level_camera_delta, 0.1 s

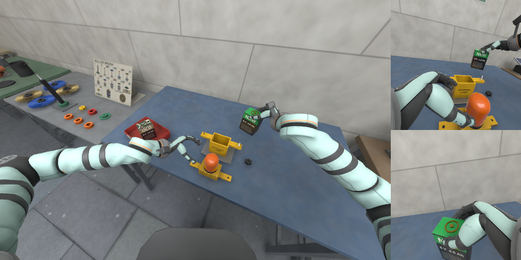R 243 348 411, -53 61 59, 74 -1 67, 41, tips 12 13 105, 18 66 105, 3 67 105. L 2 423 279, 79 58 -20, -25 0 -97, 72, tips 13 3 104, 18 -82 106, 3 -82 105. Base. Camera 1390, 0 73 68, 100 0 0

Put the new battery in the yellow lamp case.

R448489483500481501485t506534489i499478495m500488497 L500500500500500500501i500500500m500499501
